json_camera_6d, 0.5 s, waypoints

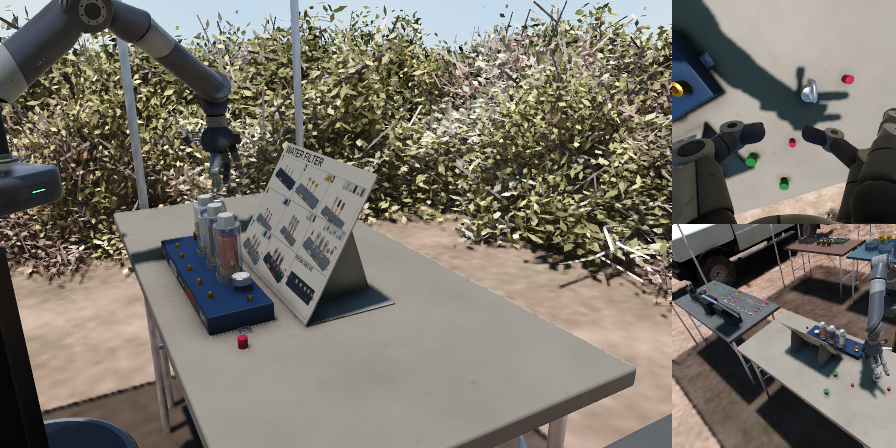R -337 -118 1591, 4 95 31, 5 -31 95, 45, tips 0 -35 158, 30 125 157, 0 33 160, -30 123 159. Base. Camera 518, -2 -95 -31
{"arm": {"position": [-0.337, -0.118, 1.591], "rotation": [-0.998, 0.018, 0.062, 0.053, -0.315, 0.948], "gripper": 0.045, "thumb": [0.000, -0.035, 0.158], "index": [0.030, 0.125, 0.157], "middle": [0.000, 0.033, 0.160], "ring": [-0.030, 0.123, 0.159]}, "base": [0.000, 0.000, 0.000]}

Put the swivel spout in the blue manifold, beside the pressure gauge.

{"arm": {"position": [-0.349, -0.088, 1.658], "rotation": [-0.942, 0.122, -0.313, -0.335, -0.285, 0.898], "gripper": 0.045, "thumb": [0.000, -0.036, 0.158], "index": [0.030, 0.125, 0.157], "middle": [0.000, 0.033, 0.160], "ring": [-0.030, 0.125, 0.157]}, "base": [0.000, 0.000, 0.000]}
